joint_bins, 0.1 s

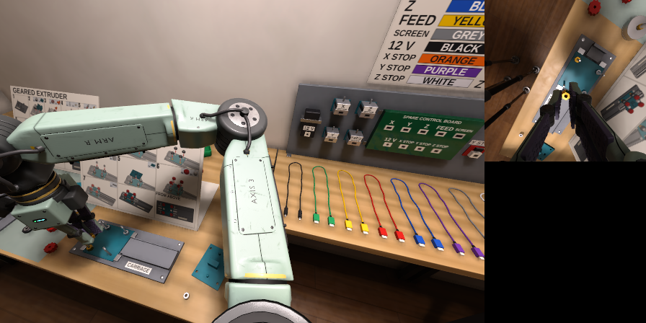R joints -12 109 -77 111 -68 95 8, 361 412 121, 0 0 -100, 87 49 0, 12. Torso joints 603. Base. Camera 238 21 521, 73 18 -65, 24 -97 0

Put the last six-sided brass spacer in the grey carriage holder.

128 128 128 128 128 128 128 15 128 128 126 128
